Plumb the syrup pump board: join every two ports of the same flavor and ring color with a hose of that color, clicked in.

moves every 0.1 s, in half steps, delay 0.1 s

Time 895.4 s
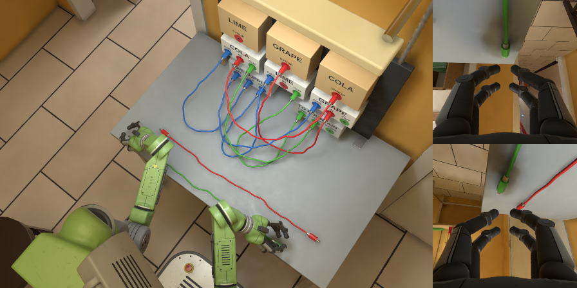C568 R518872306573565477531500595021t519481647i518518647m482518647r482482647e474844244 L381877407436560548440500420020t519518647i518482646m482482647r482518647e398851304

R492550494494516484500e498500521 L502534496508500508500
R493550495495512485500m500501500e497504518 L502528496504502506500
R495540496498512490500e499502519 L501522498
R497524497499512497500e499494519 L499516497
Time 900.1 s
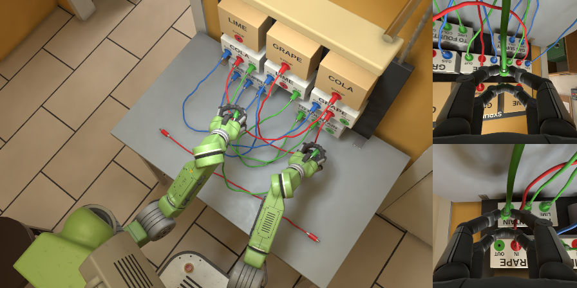C568 R553862384551556566421501561010t519488645i518514646m482504642r482496643e491842273 L489817399532556576408499540010t518511645i518485645m482497643r482505643e423832316

R523518544501498503500 L573488491499518497500
R520514536501498503500 L559492494499512497500
R515510526t500538472i500446452m500457459r500544458 L544494494t501462472i500553454m500544457r500456458
R511506515t500534477i500451461m500461467r500539466 L528498496t501467478i499548463m500539466r500460467
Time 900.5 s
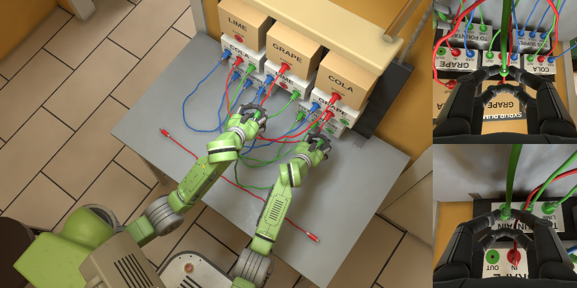C568 R558865392550556566420500560010t519488645i518514646m482504642r482496643e495839281 L503815398540556572412500548010t518511645i518485645m482497643r482505643e429829318

R505504509t500529483i500456470m500467476r500534475 L514496497t501471483i499543471m500534474r500465475
Rt500524488i500463478m500473483r500528482 Lt500477488i499536479m500528482r500472482
Rt500520490i500468483m500478487r500522487 Lt500481491i499531484m500522487r500477487
L498500499i499530484m500523486
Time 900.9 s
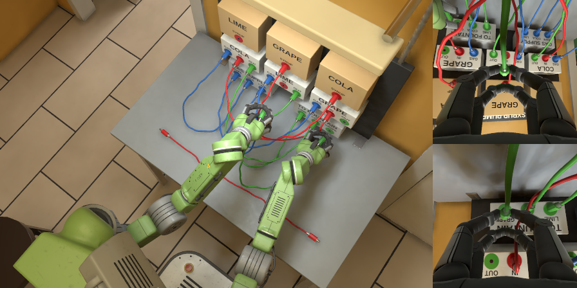C568 R559865394549556567420500560011t519487645i518514646m482505643r482495643e495839282 L505815398540556572412500548011t519513646i518486645m482496644r482506643e430828318

hold
hold
hold
hold
hold
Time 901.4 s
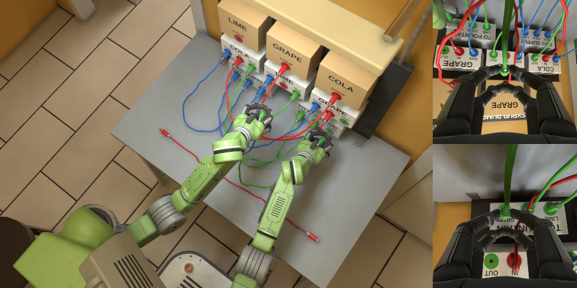C568 R559865394549556567420500560011t519487645i518514646m482505643r482495643e495839282 L505815398540556572413500548011t519513646i518486645m482496644r482506644e430828318

hold
hold
R504506506497498501500
R508516512497496501500
R513520516497494503500
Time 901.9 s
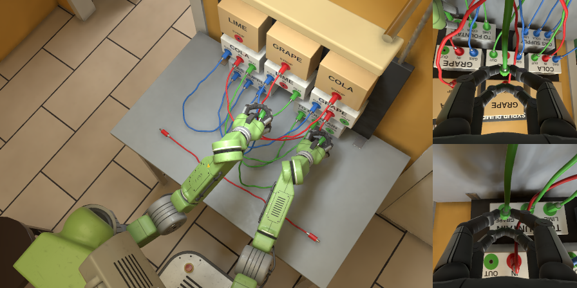C568 R559866395548557567419500559011t519487645i518514646m482505643r482495643e497838283 L505815398540556573412500548011t519513646i518486645m482496644r482506644e430828318

R514518514496492505500
R514512514497492503500
R512508514497494503500
R509504510
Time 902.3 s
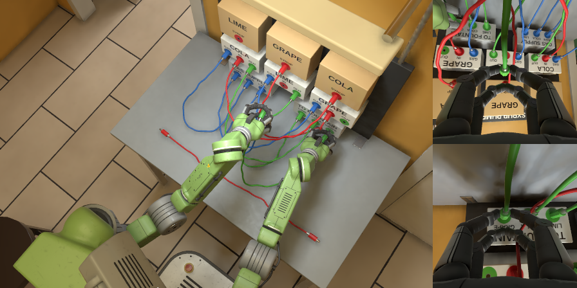C568 R562870398544559568416500554011t519487645i518514646m482505643r482495643e500835287 L505815398540556572412500548011t519513646i518486645m482496644r482506644e430828318

R507500509
R507500509498500499500 Li500529485m500522486r500477487
R507496509
R507496509503500499500
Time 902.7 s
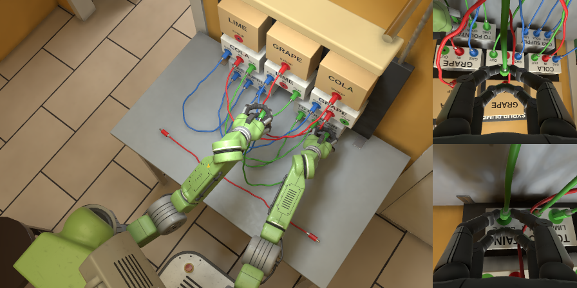C568 R564871400543560567416500554011t519487645i518514646m482505643r482495643e502833289 L505815398540556573412500548011t519513646i518486646m482496644r482506644e430828318

R507494509506500496500t500524488i500465480m500475484r500526483
R507494509t500528484i500460474m500469478r500531478
Rt500532481i500455468m500464473r500536473
Rt500535476i500451461m500460466r500540466
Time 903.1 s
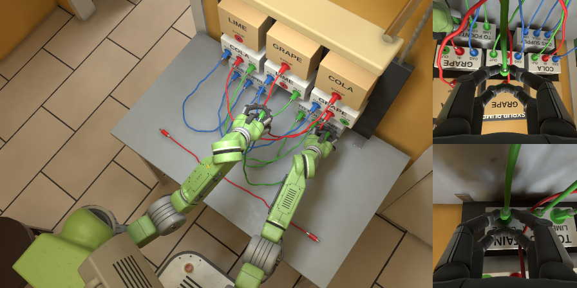C568 R564871401543559568416500554011t519487645i518514646m482505643r482495643e502834289 L505815397540556573413500548011t519513646i518486646m482496644r482506644e430828318

Rt500538472i500448455m500457460r500543460
Rt500541468i500445448m500454454r500546454
R505494509509502495500
R505492509515502491500t499540469
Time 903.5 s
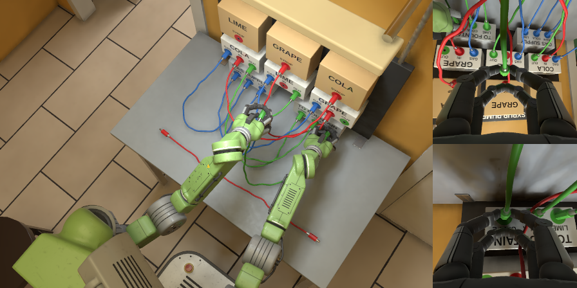C568 R564871401543559568416500554010t519488645i518514646m482504643r482496642e502834289 L505815397540556573412500548011t519513646i518486646m482496644r482506644e430828318

R506490507521500487500m500455455
R505488504526500485500
R504488502527500483500
R500488500527500483500
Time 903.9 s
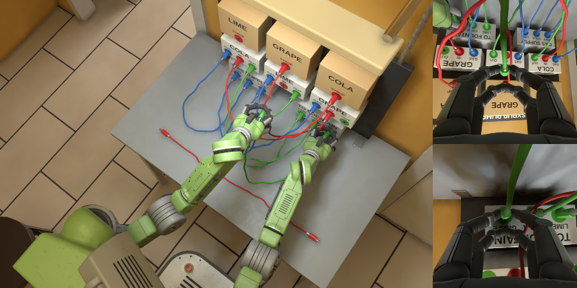C568 R564871401548544576416499554010t519489644i518515646m482504643r482496642e499842284 L505815398540556572412500548011t519513646i518486646m482496644r482506644e430828319

R500486500527500483500
R500488500524500484500
R501486503517500490500
R502490505509500495500
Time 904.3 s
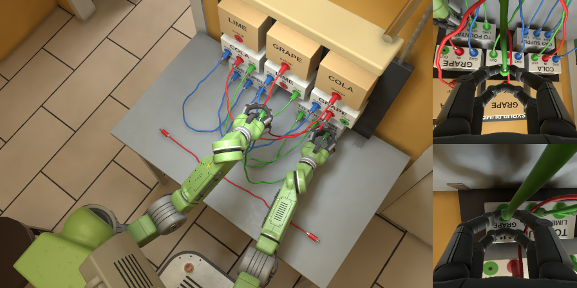C568 R564871401551527581416500553010t519489644i518515646m482504643r482496642e497847281 L505815398540556572412500548011t519513646i518486646m482496644r482506644e430828318

hold
hold
hold
R504488506500498500500
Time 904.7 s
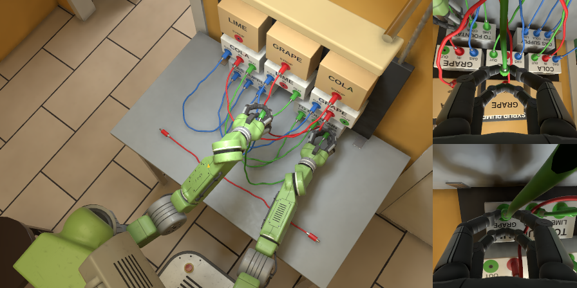C568 R564871401552526582416500554010t519489644i518515646m482504643r482496642e497847281 L505815398540556573413500548011t519513646i518486646m482496644r482506644e430828318

R506486507497494501500
R512482514500494500500
R516480520503494499500
R519478523 Lt499479489i501529485
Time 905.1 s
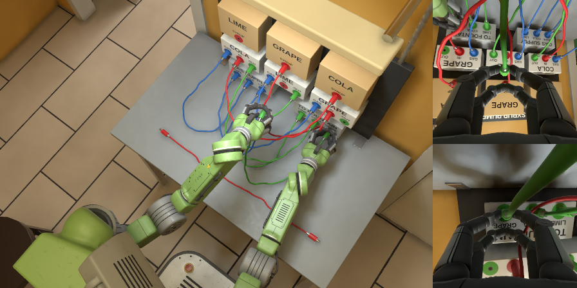C568 R565871401548529582414500551010t519491643i518516646m482504643r482496642e499844282 L505815397540556573413500548011t519513646i518486646m482496644r482506644e430828318

R520480526t500537472 Li501529485
Li501529485
R517480522505500498500 Li501529485r500477486
R511482515 Li501529485
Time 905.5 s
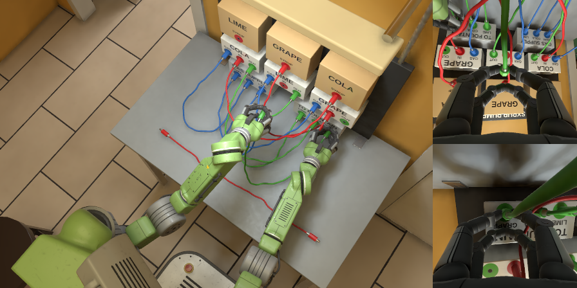C568 R565870402547529583413500549010t519491643i518516646m482504642r482496642e500844283 L505815397540556573413500548011t518513646i518486646m482496644r482506644e430828318

R506486511504502500500
R505486509
hold
hold
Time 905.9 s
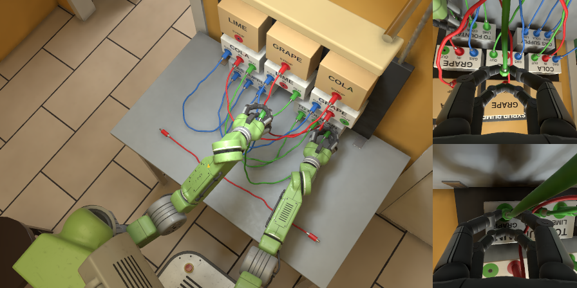C568 R565870402547529583413500549010t519490643i518516646m482504642r482496642e499844282 L505815398540556573412500548011t518513646i518486646m482496644r482506644e430828319

R500494506503506497500
R494498500503508497500
R493500497504506500500
R493500497e494500498
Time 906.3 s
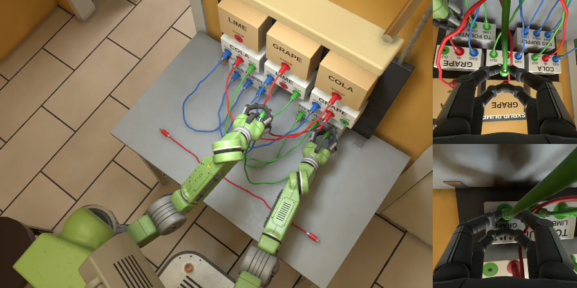C568 R565871402550528582415500552010t519490643i518516646m482504642r482496642e498845282 L505815398540556572412500548011t518513646i518486646m482496644r482506644e430828319

R493500495
hold
hold
hold
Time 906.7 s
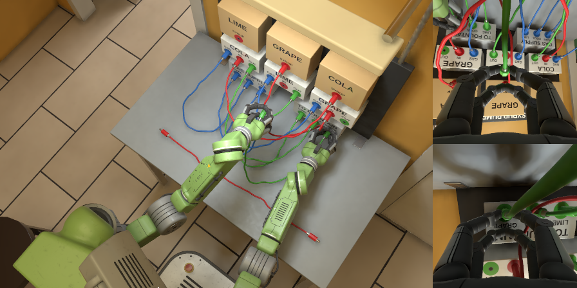C568 R565871401551527582415500553010t519490643i518516646m482504642r482496642e498845282 L505815398540556572412500548011t518513646i518486646m482496644r482506644e430828318

R496498500i500444449m500455457r500545457 L512496481
R499496502t500529482i500453465m500465472r500535472 L530496460
R499496502t500508496i500479490m500491495r500509495 L548496442500502500500
R498494499t500491503i500503500m500515504r500485504 L561496432
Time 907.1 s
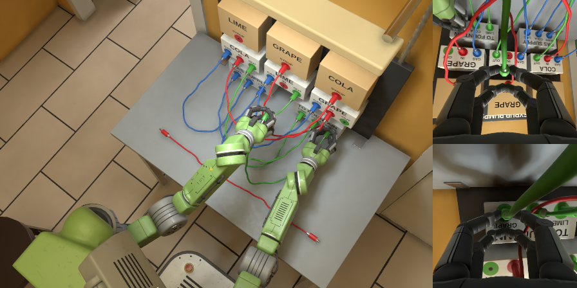C568 R565871402550527582415500553010t519489644i518516646m482505642r482496643e498845282 L510815392540556572413500548011t518513646i518486646m482496644r482506644e433827316

R489482489t500488503i500507501m500519504r500483504 L574498427500506500500
R480468474t500489503i500508501m500520504 L585504427500508500500
R468460456t500494501m500516502 L593512433500508500500
R466458440t500499500i500502500m500511501 L597518445500508500500t501477488i500532483m500525484r500474484
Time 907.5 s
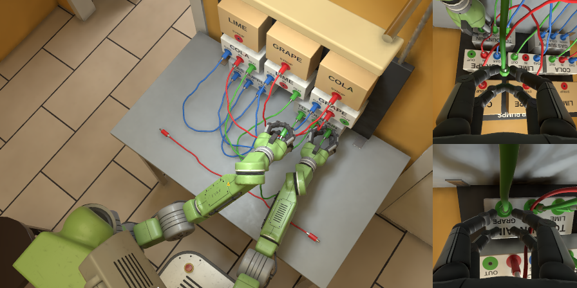C568 R562867398551528582415500553029t519477647i518522647m482522647r482480646e495847276 L527816378543556571415500552011t518513646i518486646m482496644r482506644e441824311

R489466422497504501500t500502500 L598532472500508500500
R520476411491508505500t500502500i500499500m500503501 L598544500501508498500t500473484i500537477m500530478r500469478
R545484408487510510500m500499500 L590550524501508498500t500469481i500542472m500535473r500465473
R558490414485514511500m500495500 L576550540499508497500t500466477i500546466m500539467r500461468
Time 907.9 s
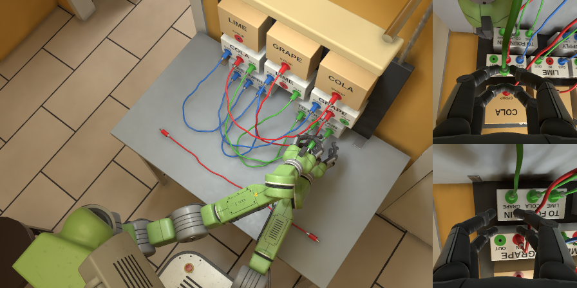C568 R563861381553532579417500556028t519478647i518522647m482530647r482479647e491848264 L548823373546556569417499556011t518512646i518486645m482496643r482506644e453820312

R565492417482516512500m500493499 L561542547499508497500t500462473i500550459m500542460r500457461
R565492421482516512500m500494499 L547532548t500460468i500553451m500545453r500454454
R561492426484514513500 L536522543501504498500t500460468i500554451
R557494435486514512500 L527514535
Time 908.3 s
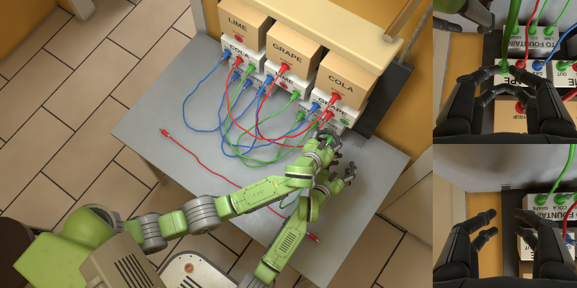C568 R577860364557546568423500564028t519478647i518522647m482523647r482479647e495845261 L561832383549556567419500559010t519511645i518485645m482497643r482505643e460815317

R551494445487512510500 L518508529t500461469
R545496454490510509500 L510504522
R537496463493506506500 L504502512t500462472i500553454m500544457r500455457
R528496470 Lt500467478i500549463m500539466r500460466
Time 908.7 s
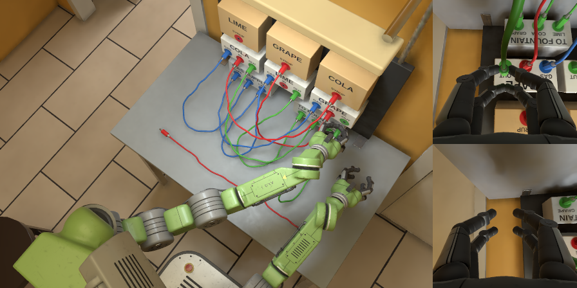C568 R588859353558555560428500570028t519478647i518522647m482522646r482478647e499842261 L566834388549556567420500560010t519511644i518485645m482497643r482505643e463812320

R518496477 Lt500472483i500543471m500534474r500465474
R511498483 Lt500477487i500536479m500527481r500472481
R506498492 Lt500481490i500531484m500522486r500477486
hold
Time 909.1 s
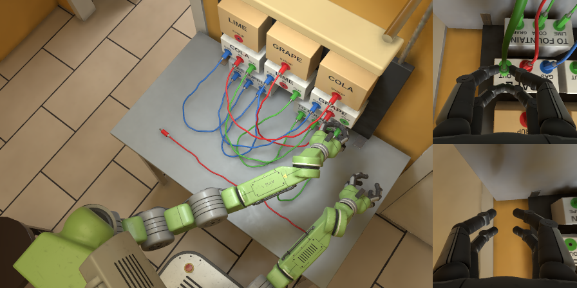C568 R592859348558556559429500570028t519478647i518522647m482522646r482478647e500842260 L566834388550556567420500560011t519512645i518485646m482496643r482506643e463812320

hold
R496498498
hold
hold
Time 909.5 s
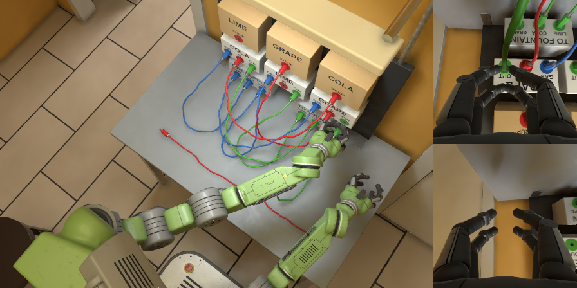C568 R592859348558556559429500570028t519478647i518522647m482522646r482478647e500842260 L566834388550556567420500560011t519513645i518485646m482496643r482506643e463812320

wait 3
L496498500
R496496500
L494496500
hold
hold
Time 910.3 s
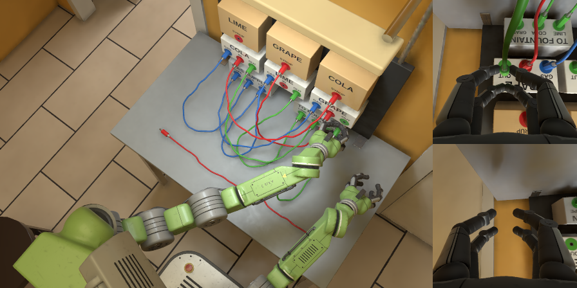C568 R592859348558556559429500570028t519478647i518522647m482522646r482478647e500842260 L565834388550556567420500560011t519513645i518485646m482496643r482506643e463813320

hold
L500508504499502502500
L504518510497502501500
L506520516497502501500
L506518516497502501500
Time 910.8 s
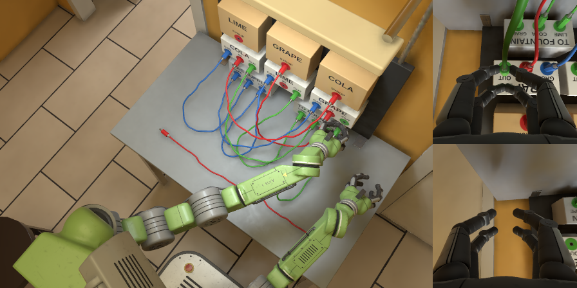C568 R592859348558556559429500570028t519478647i518522647m482522646r482478647e500842260 L567837390550557565420500561011t519513645i518485646m482496643r482506643e464812322

L507510514497502501500
L506508511497502501500
L504502510
L502500510
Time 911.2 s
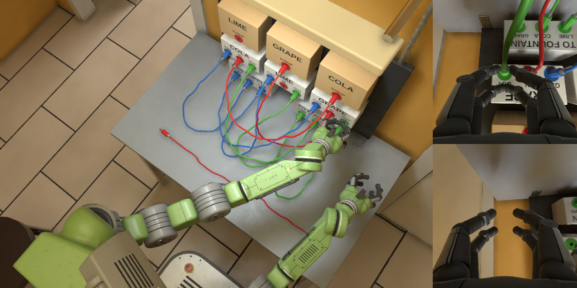C568 R592859348558556559429500570028t519478647i518522647m482522646r482478647e500842260 L569840393550559564421500562011t519513645i518485646m482496643r482506643e466809324

L502498510
L504496510
L504498510
L504498512t500477489i501533481m500526483r500474484
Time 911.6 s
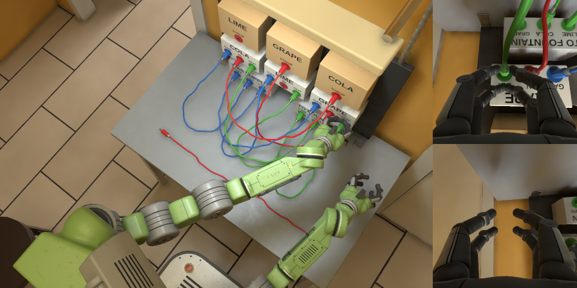C568 R592859348558556559429500570028t519478647i518522647m482522646r482478647e500842260 L570840395550559564421500562011t519513645i518485646m482496643r482506643e468806325

Lt499473485i501539475m500531477r500469478
L501496509t499469481i501544469m500536471r500464472
Lt499465477i501548463m500540465r500460466
Lt500462473i501551457m500543460r500457461
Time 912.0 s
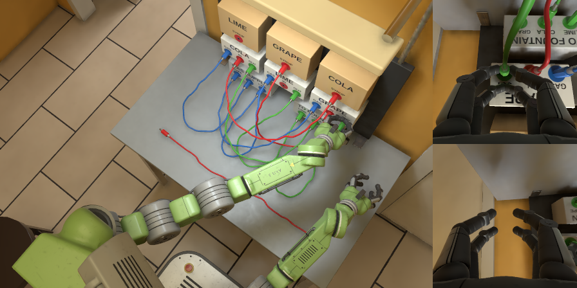C568 R592859348558556559429500570028t519478647i518522647m482522646r482478647e500842260 L571839396550559564421500562011t518512645i518486645m482496643r482505643e468804326

Lt500460469i501554450m500546453r500454454
L501498507507500494500
L501498507514500488500m500545454r500454455
L501496507520500484500t500461471
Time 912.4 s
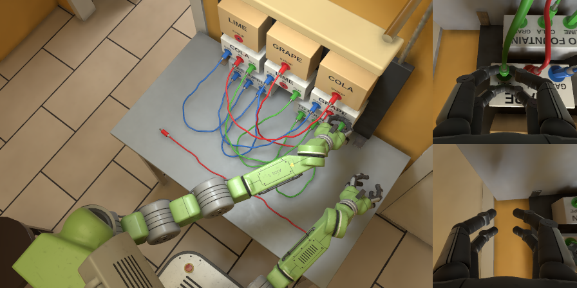C568 R592859348558556559429500570028t519478647i518522647m482522646r482478647e500842260 L571840396551556565421500562010t518511644i518485645m482497643r482505643e467808325

L500494506523500481500
L498492504523500481500
L497492503521500481500
L497492503521500481500
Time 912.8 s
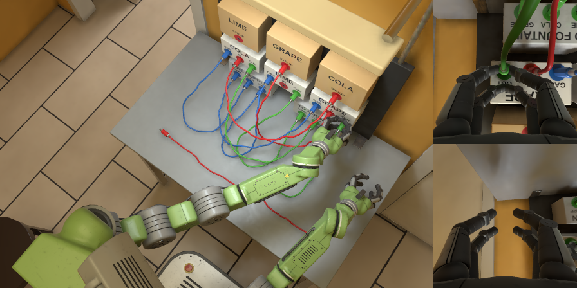C568 R592859348558556559429500570028t519478647i518522647m482522646r482478647e500842260 L571840396556541572422500562010t519511644i518485645m482497643r482505643e463820322

L498492504520500482500
L500492506514500488500
L501492509
L502492510
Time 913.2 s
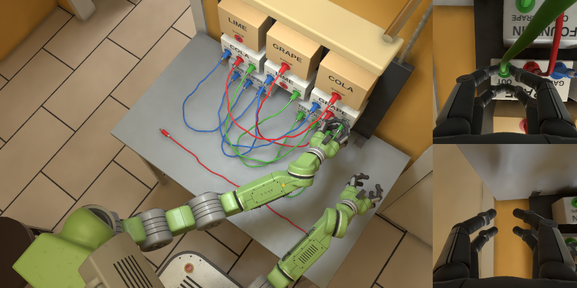C568 R592859348558556559429500570028t519478647i518522647m482522646r482478647e500842260 L570840395560529575422500562010t519511644i518485645m482497643r482505643e461825321

hold
hold
L502490510497502501500
L502490512493504506500
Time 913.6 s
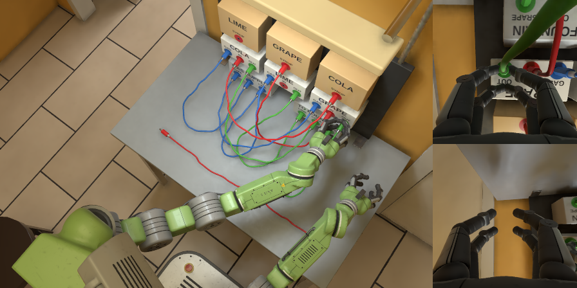C568 R592859348558556559429500570028t519478647i518522647m482522646r482478647e500842260 L570840395560531574422500563010t519511644i518485645m482497643r482505643e461825321

L504490517494504504500
L507490525
L511490531502502496500
L514490534
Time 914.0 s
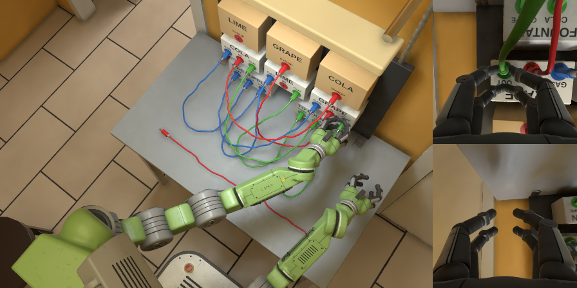C568 R591858348558555559429500570028t519478647i518522647m482522646r482478647e500842260 L571840396560536571424500565010t519510643i518484645m482497643r482505643e462821323

L515490532504502495500
L510496524
L505496515501498498500m500545457r500455458
L501496507
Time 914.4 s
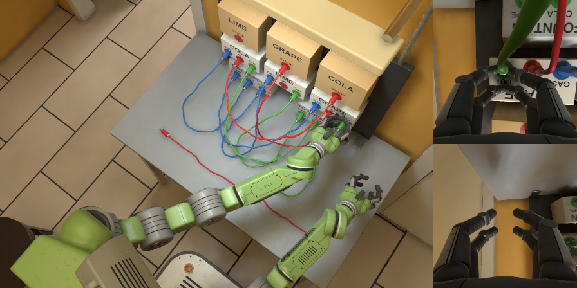C568 R592858348558555559429500570028t519478647i518522647m482522646r482478647e500842260 L571839397561533572424500565010t518510643i518484645m482497642r482505641e462821323

hold
L501496507
hold
hold
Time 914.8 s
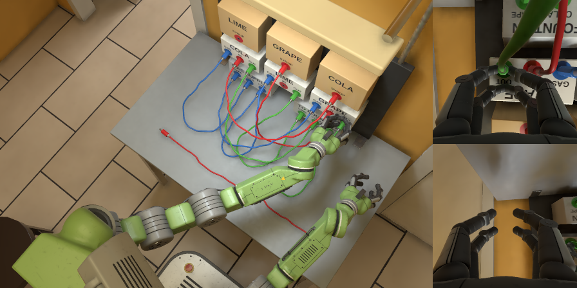C568 R592859348558556559429500570028t519478647i518522647m482522646r482478647e500842260 L571839397561533572424500565010t518510643i518484645m482497642r482505642e462822323

L500496504506498496500
L501496503510498491500
L503494508508498492500
L504494512i500555451m500545455r500455456
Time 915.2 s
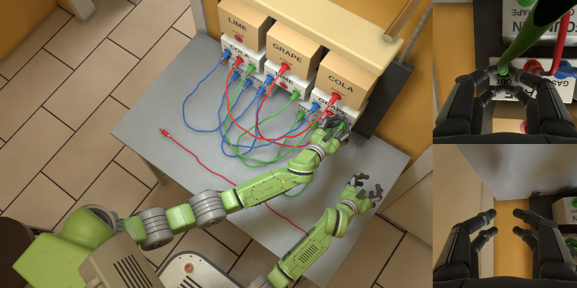C568 R592859348558556559429500570028t519478647i518522647m482522646r482478647e500842260 L571839397561528574423500564010t518510643i518484645m482497642r482505642e461824322

hold
L502494510
hold
hold
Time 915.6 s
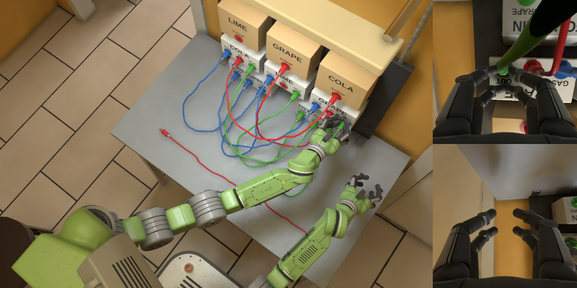C568 R592859348558556559429500570028t519478647i518522647m482522646r482478647e500842260 L571839397561528574423500564010t518510643i518484645m482497642r482505642e462824322

hold
L500498500501498498500
L496500494501496498500
L497500492
L495500491
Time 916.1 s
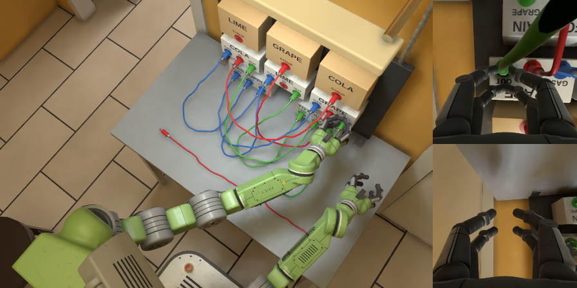C568 R592859349558556559429500570028t519478647i518522647m482522646r482478647e500842260 L571839397560528575422500563010t518510643i518484645m482497642r482505642e462824322

hold
hold
L497500497t500469480i500547467m500538469r500462470
L498500499t500489495i500519492m500516492r500485492
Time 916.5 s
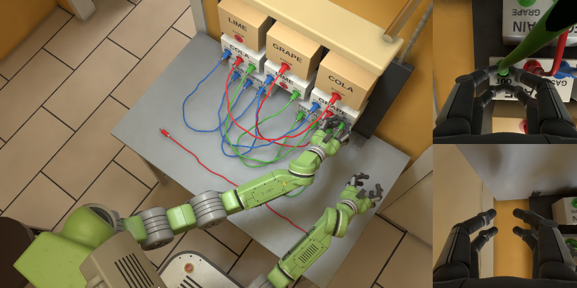C568 R592859349558556559429500570028t519478647i518522647m482522646r482478647e500842260 L571839397560528575422500562010t518510644i518484645m482496642r482505642e462825321

Lt500501500i500500501m500501500r500499500
R496498498 L497496497t500501500i500499500m500499500r500500499
R490496494499502502500 L487482484t500501499i500499499m500499499r500500499
R480494485499504502500 L471464466t500501499i500498499m500499499r500501499
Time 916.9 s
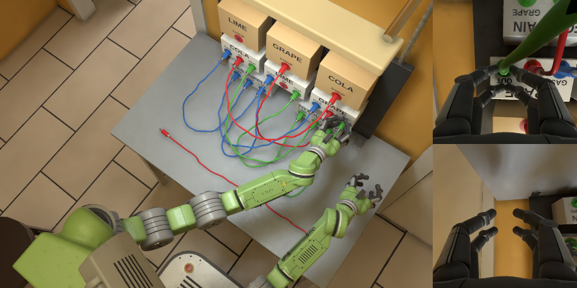C568 R591859348558556559429500571028t519478647i518522647m482522646r482478647e500842260 L571838396560528575422500562015t518514644i518482646m482494644r482508643e461826320

R472490478500512500500 L448454444t500504500i500495500m500494500r500506500
R468490472497518501500 L427452431t500506502i500496501m500488502r500510502
R468488474497524503500 L410456426t500506502m500488503r500511503
R471490477497528503500 L399462430t500504502m500490503r500508503
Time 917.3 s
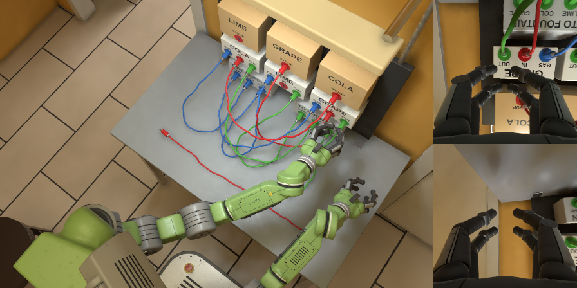C568 R586857342564558551438500578028t519478647i518522647m482522646r482478647e494843257 L557829382561528575422500563025t518519645i518479646m482484645r482516645e449835312

R469492476497532503500 L389470439r500505502
R468490474498534504500 L383476449500496500500t500502501r500503501
R466490473498534506500 L376488466499490502500m500498500
R464490472498534506500 L372498484497482503500
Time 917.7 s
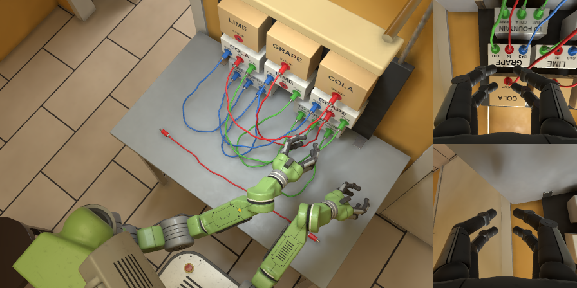C568 R581856337572560536456499590028t519478647i518522647m482522646r482478647e491842257 L537824371560528575422500562027t518521646i518478646m482479647r482521646e436842306

R464492472498536506500 L372510505493470506500r500501500
R466494473498536506500 L375520519489460506500e459516489
R466496473498534506500 L378528532486452507500e478510495
R466498473498534506500 L382532540484444506500e492506503
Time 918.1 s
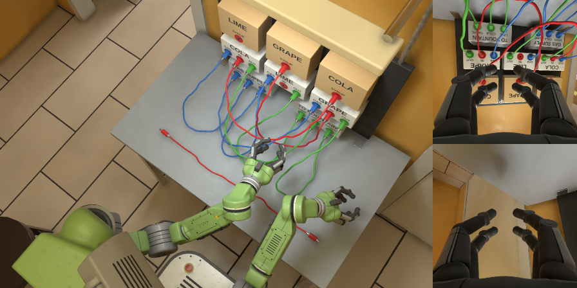C568 R572854330576564514483500598028t519478647i518522647m482522646r482478647e488840259 L507829374537536586408501540028t518522647i518478646m482478646r482522646e421848302

R465500475498536504500 L383534542482442506500e502498510
R462504476500536504500e497494512 L384536545481440505500e503494514
R462508476500534506500 L385536547481440503500
R462510476500534506500 L386538550482442501500
